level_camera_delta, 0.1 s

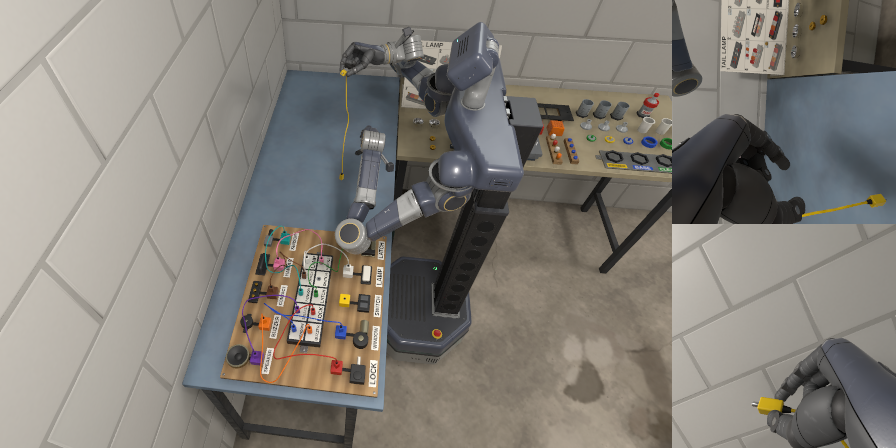R 29 728 1156, -59 29 -76, -80 -35 49, 2, tips 15 35 124, 16 58 125, 7 45 63, -11 43 56, -22 42 51. L 94 1048 1158, -48 79 39, -63 0 -78, 18, tips 15 -23 125, 15 -70 126, 6 -44 74, -10 -40 66, -21 -39 60. Base. Camera 1289, 0 79 61, 100 0 0

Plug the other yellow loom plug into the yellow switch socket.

R500500500500500500498t501513496i502486495r500500500l501500500 Lt500500500i500500500m500500500r500500499l499500500 B500500500
